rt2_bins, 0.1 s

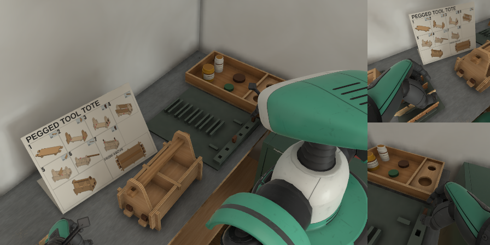R 391 -501 84, 47 1 -88, 3 -100 0, 20, tips 15 23 124, 15 71 126, 6 43 74, -10 40 66, -21 39 60. L 439 336 194, -9 -49 -86, -98 17 0, 20, tips 15 -22 124, 15 -71 125, 6 -44 74, -10 -40 66, -21 -39 60. Base. Camera -96 566 1131, 45 -55 -70, -77 -63 0

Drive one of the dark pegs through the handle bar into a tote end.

0 128 128 122 129 129 126 203 128 128 128 128 128 128 128 128 128 128 128 128 128 128 128 128 128 128 128 128 128 202 128 128 128 128 128 128 128 128 128 128 128 128 128 128 128 128 128 128
